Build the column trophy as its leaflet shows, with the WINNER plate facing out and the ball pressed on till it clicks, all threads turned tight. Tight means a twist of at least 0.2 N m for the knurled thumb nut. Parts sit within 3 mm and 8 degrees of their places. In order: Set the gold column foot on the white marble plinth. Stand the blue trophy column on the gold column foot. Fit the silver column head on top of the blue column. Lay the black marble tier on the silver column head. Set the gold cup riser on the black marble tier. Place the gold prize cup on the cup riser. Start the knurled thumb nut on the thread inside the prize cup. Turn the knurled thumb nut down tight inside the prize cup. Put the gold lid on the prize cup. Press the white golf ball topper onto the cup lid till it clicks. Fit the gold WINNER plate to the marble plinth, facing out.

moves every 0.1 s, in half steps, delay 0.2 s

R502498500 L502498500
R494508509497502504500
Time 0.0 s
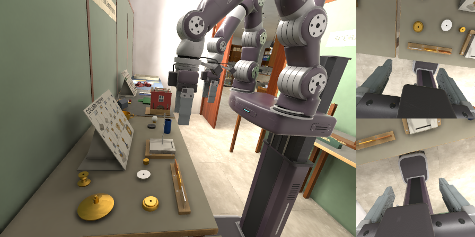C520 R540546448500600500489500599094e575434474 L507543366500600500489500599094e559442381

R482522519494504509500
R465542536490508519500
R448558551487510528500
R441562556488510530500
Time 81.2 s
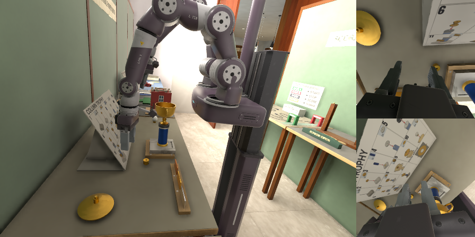C520 R449546478475597497555517582024e514444494 L460589400500600500508500600057e488467403

R474560576511474528500
R491574572515474529500
R503588570517476528500
R512594565520476526500
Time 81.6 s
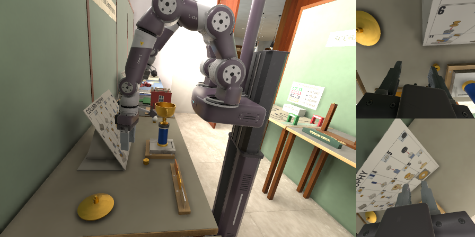C520 R441559496455589498533519592024e508450500 L460588400500600500508500600057e488467403

R517596562522480524500
R520590559524486523500
R519578548525490519500
R516558535520492514500
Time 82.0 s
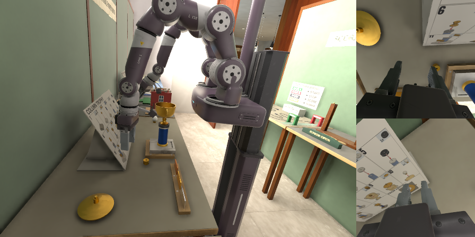C520 R443576507442582501518512598024e498464506 L460588400500600500508500600057e488467403

R514540525515496509500
R508520512507498505500
R506506503504500503500
hold
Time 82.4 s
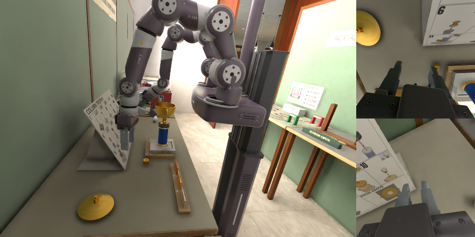C520 R445587514435576507513501599024e494474509 L460589400500600500508500600057e488467403

hold
hold
hold
B497499500
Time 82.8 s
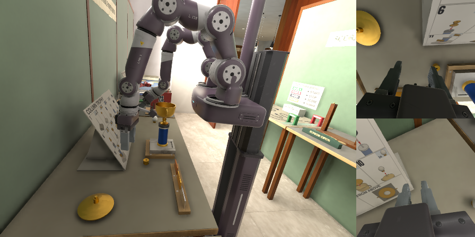C520 R446587514435576508512500599024e494474508 L460589400500600500508500600057e488467403

B487498500
B473495500
B459492499
B448490499
B441489499
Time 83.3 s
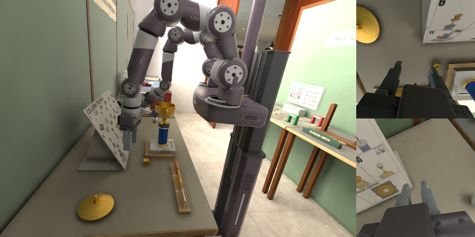C520 R455587515435576508513500599024e504474510 L469589401500600500508500600057e499467404

B441489499
B445490499
B453491499
B466493499
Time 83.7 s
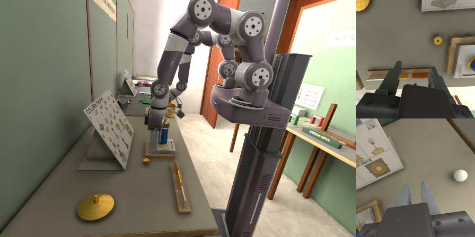C520 R478587520435575508513500599024e528475514 L492588405499600500508500600057e522467409

B482496500
hold
hold
R494502499
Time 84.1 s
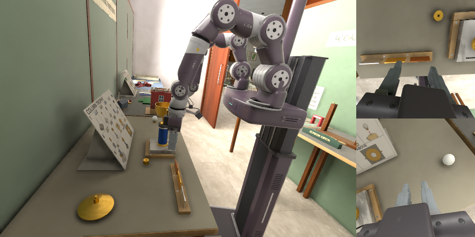C520 R491587522435575508513500599024e538475516 L505588408499600500509500600057e531468410

hold
hold
hold
hold
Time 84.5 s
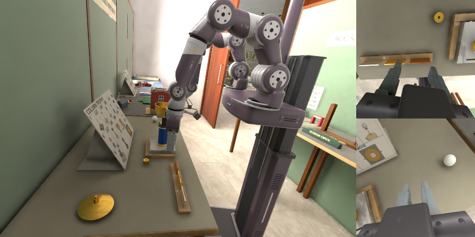C520 R489587522435576508513500599024e538475516 L503589407500600500509500600057e531467410

hold
hold
hold
L496506497500492500490
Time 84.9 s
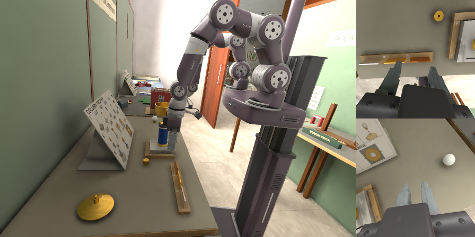C520 R489587522435576508513500599024e537475516 L503589407500600500509500600057e531468410

L487514494500484500500
L473524491500474500500
L463532489500468502500
L460536486500464502500
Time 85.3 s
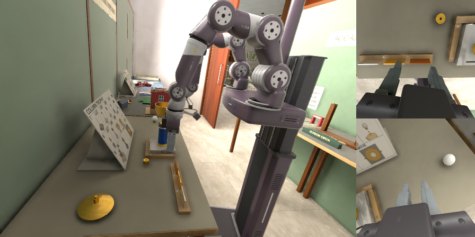C520 R489587522435575508513500599024e537475516 L501591406500600500501500600057e529471410

L460536484500462502500
L460536484500460502500
L460536486500460502500
L460536486500462502500
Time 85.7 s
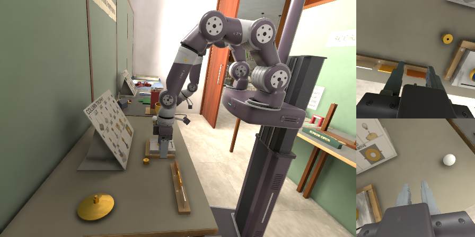C520 R489587522435576508513500599024e538475516 L491599403500600500471501596047e523480408

L458536486500462502500
L460538486502462502500
L460536486502462502500
L460536486500462502500
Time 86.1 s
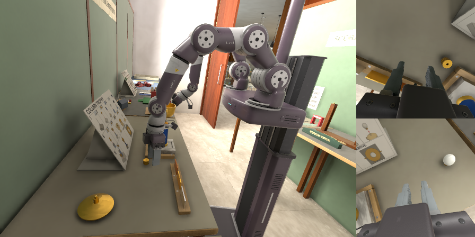C520 R489587522435576508513500599024e538475516 L483608400500600500446500584047e518490406

L461534489500462502500
L466528496500462502500
L469522502500462502500
L475514512500462502500
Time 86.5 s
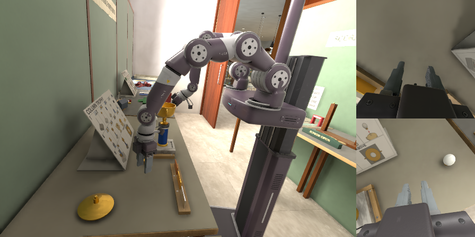C520 R489587522435576508513500599024e538474516 L474615398500600500425500566047e514501405

L484506519500462500500
L495494529500462500500
L503484541500462502500
L512470553500462502500
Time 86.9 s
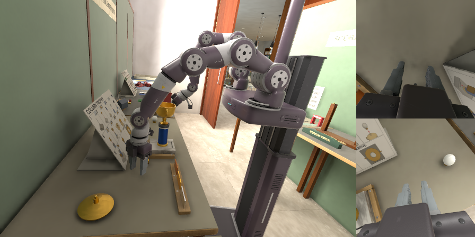C520 R489587522435576508513500599024e538474516 L470617401501600500411501546047e513505407

L523462563502464500500
L525460564502468500500
L524468557500474500500
L518488544500480498500
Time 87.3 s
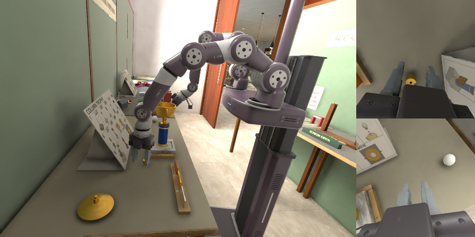C520 R489587522435576508513500599024e538475516 L473611412500600500402500520047e514496415

L513510529500486498500
L507522516502492500500
L505524507
L504516501
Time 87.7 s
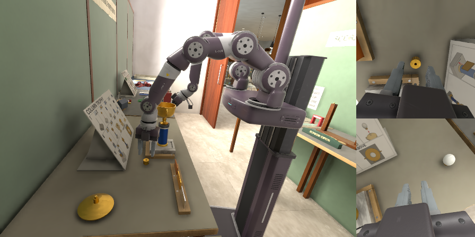C520 R489587522435576508513500599024e538475516 L476610420500600499400500507047e515496419

L502504500500500500500
hold
hold
hold
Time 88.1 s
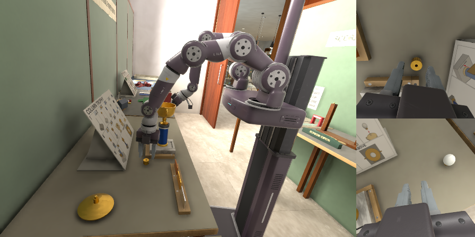C520 R489587522435576508513500599024e538474516 L476613421500600500400500506047e515498420

L498516498
L497532495
L499536496
L500528498
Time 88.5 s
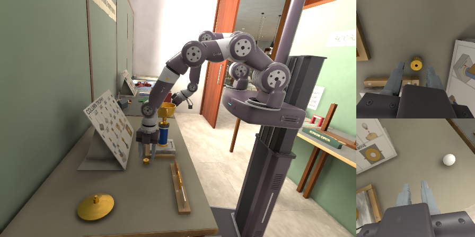C520 R489587522435575508513500599024e538475516 L476616421500600500400500506047e514501419

L502516500
hold
L502498500
L502498498500500500460
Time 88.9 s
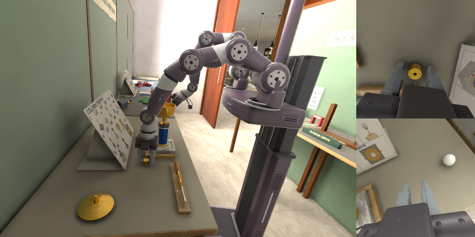C520 R489587522435576508513500599024e538474516 L475621421500600500400500506047e513505419

L502498498500500500460
L502498500500500500465
L502498500
hold
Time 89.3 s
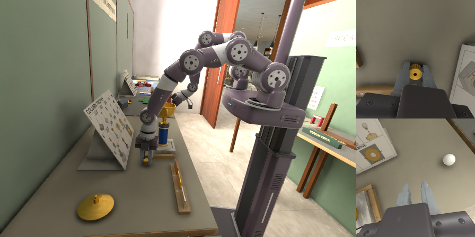C520 R489587522435576508513500599024e538475516 L476621420500600500400500506025e513505419

hold
L502476500
L502452500500498500500
L502424502500492500500
L503406507500484500500
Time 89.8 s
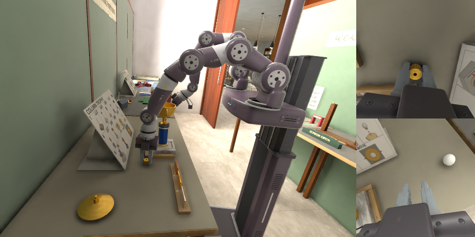C520 R489587522435576508513500599024e538474516 L475616421500600500400500506025e514501419

L502392511500474500500
L504390513500466498500
L501388514500462498500
L501386514500462498500
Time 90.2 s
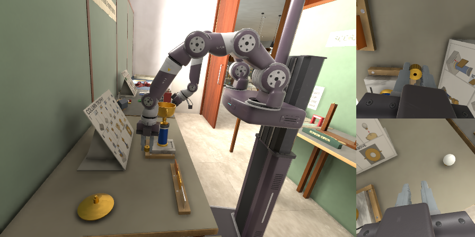C520 R489587522435576508513500599024e538475516 L476599422499600500400499492025e519483420

L503386517500462498500
L507390520500460498500
L511398528500460498500
L515410539500462498500
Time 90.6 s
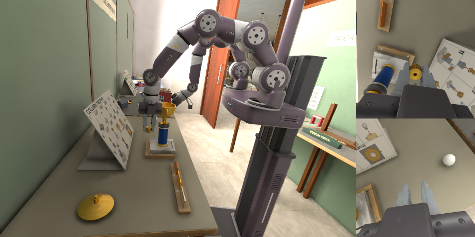C520 R489587522435576508513500599024e538475516 L476576425499600500406499465025e527467421

L521426553500464498500
L529446562500466498500
L537468576500468500500
L543486587500470500500
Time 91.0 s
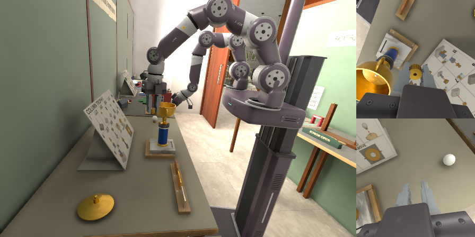C520 R489587522435576508513500599024e538475516 L479559434500600500419500442025e534458426

L543506587500478498500
L539516576502484498500
L529518554502490500500
L520512534502494500500
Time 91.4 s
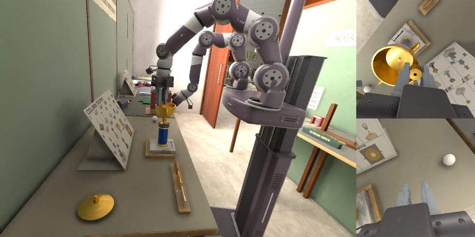C520 R489587522435576508513500599024e537475516 L487558451500600499431499428025e538457434

L511506516
L505500505
hold
hold
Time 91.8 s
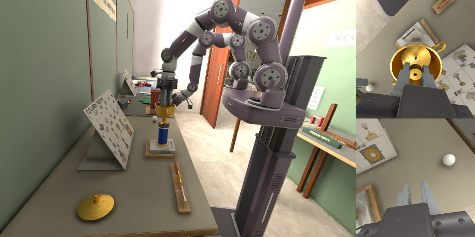C520 R489587522435576508513500599024e537475516 L490560458500600500434500425025e539458437

hold
L503516494
L505532493
L505534493
L505524495
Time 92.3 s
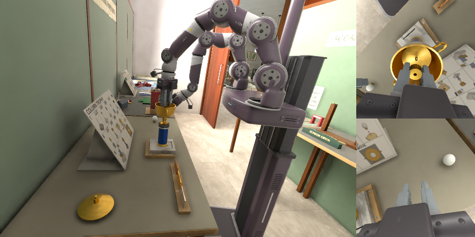C520 R489587522435576508513500599024e537475516 L490562457500600500434500425025e537460437

L503518496
L502514498
L502508498
hold
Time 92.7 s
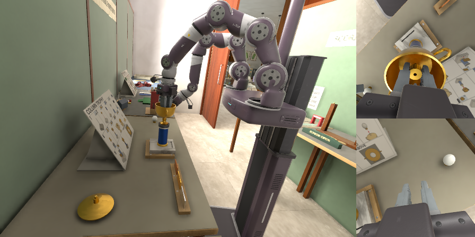C520 R489587522435576508513500599024e538475516 L491568457500600500434500425025e536462437

hold
hold
L502502498
L502506498500508500500
L502506498500546500500
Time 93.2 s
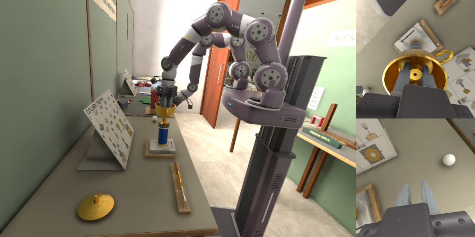C520 R489587522435576508513500599024e537475516 L491569457500600500434500425025e536462437

L502502498500586500500
L502502498500608502500
L502502498500614502500
L502502498500616500500
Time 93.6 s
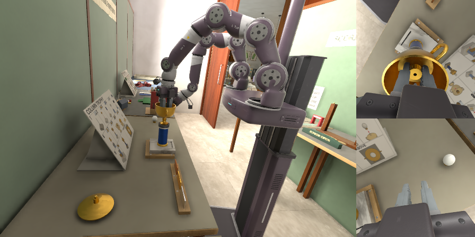C520 R489587522435576508513500599024e537475516 L490569457500600500406500467025e535463438

L504502499500616500500
L504502499500614500500
L504502499500614500500
L506502499500616500500
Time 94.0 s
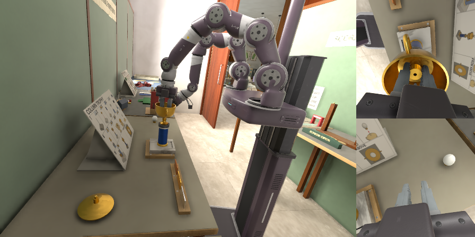C520 R489587522435576508513500599024e537475516 L490569457500600500411500546025e535463438

L506502499500616500500
L507502497500616500500
L507502497500616500500
L507502497500616500500
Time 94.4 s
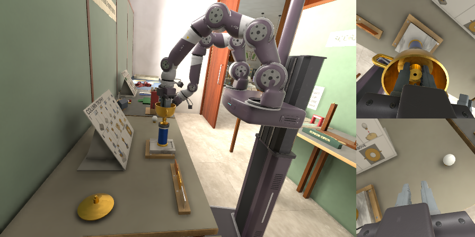C520 R489587522435576508513500599024e537475516 L490570457500600500474500597025e535463438

L507502495498614500500
L507502495498616500500
L507502495498616500500
L507502495500616500500
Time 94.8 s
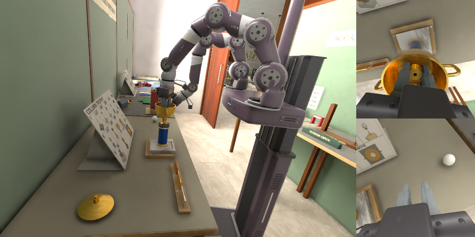C520 R489587522435576508513500599024e538475516 L490570457500600500544500590025e535463438

L507502495500614500500
L505502493498614500500
L505502493498616500500
L505502493498616502500
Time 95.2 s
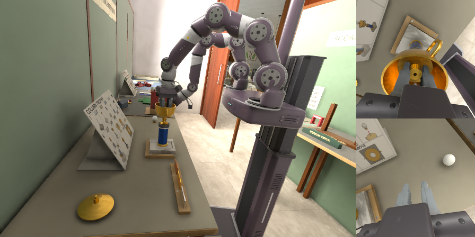C520 R489587522435576508513500599024e538475516 L490570457500600501596500529025e535463438

L503502493498616502500
L503502493500616502500
L503502494500614500500
L503502494500614500500
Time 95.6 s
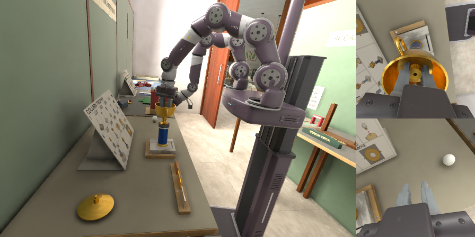C520 R489587522435576508513500599024e538475516 L490570457500600500586500449025e535463438

L503502494500616502500
L501502494500616502500
L501502494500608502500
L501502496500568500500
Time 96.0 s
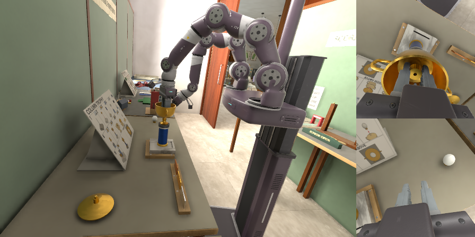C520 R489587522435576508513500599024e537475516 L491570457500600500511500401025e535463438

L501502496500528500500
hold
hold
L501502496500500500511
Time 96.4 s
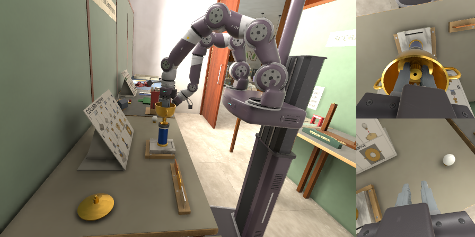C520 R489587522435575508513500599024e537475516 L491570457500600500481500402025e535463438

hold
hold
hold
L504498499500492502500
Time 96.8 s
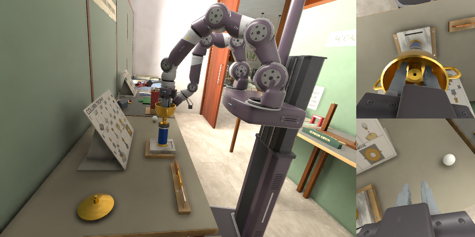C520 R489587522435576508513500599024e537475516 L490570457501600500480500402036e535463438

L504498499500454500500
L502498498500414500500
L500498500500392500500
L502498500500386500500
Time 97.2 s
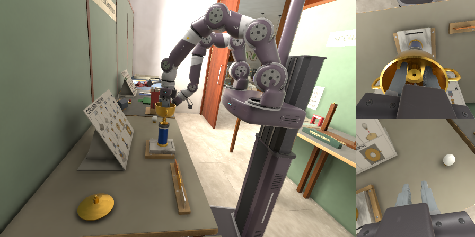C520 R489587522435575508513500599024e538475516 L491570456500600500511500401036e535463438

L502498498500386500500
L502498498500386500500
L502498498500386500500
L502498498500386500500
